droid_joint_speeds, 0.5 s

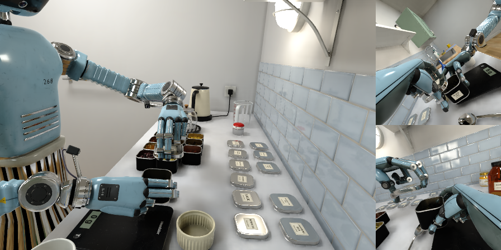R joints 3 51 -24 115 27 -17 77, 498 -134 83, 15 80 -57, 99 -9 14, 78, tips 15 43 129, 25 138 127, 7 137 127, -10 64 58, -22 63 51. L joints 52 42 -45 92 103 -47 -44, 512 -60 158, 4 -27 -96, -17 95 -27, 85, tips 16 -38 128, 25 -139 128, 7 -139 127, -10 -65 57, -22 -62 51. Torso joints 481. Camera 640 -619 415, -11 95 -30, 99 13 3

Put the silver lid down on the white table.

[0.00, 0.00, 0.01, 0.01, 0.00, -0.01, 0.00, 0.42, 0.000, 0.000, 0.000, 0.000, 0.000, 0.000, 0.000, 0.000, 0.000, 0.000, 0.000, 0.000, 0.000, 0.000, 0.000, 0.19, 0.08, -0.21, -0.18, -0.46, 0.22, 0.71, 0.36, 0.000, 0.000, 0.000, 0.000, 0.000, 0.000, 0.000, 0.000, 0.000, 0.000, 0.000, 0.000, 0.000, 0.000, 0.000, -0.002]
